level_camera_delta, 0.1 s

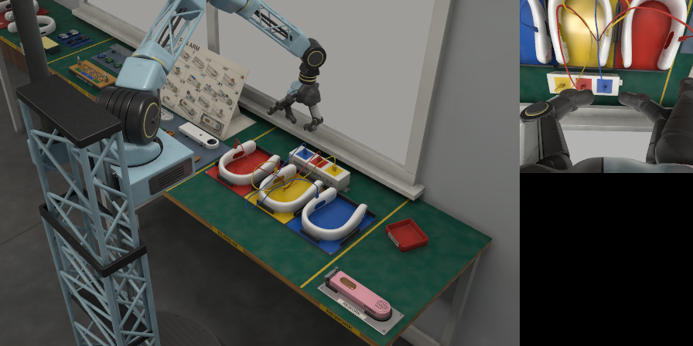R 149 1291 1901, -10 99 -8, -71 -1 70, 39, tips 0 -32 158, 30 121 160, 0 30 160, -30 121 160. Base. Camera 1489, 0 62 78, 100 0 0

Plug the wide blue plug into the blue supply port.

R472486471499500500502t500499500i500504497m500501500r500503498 B500500500
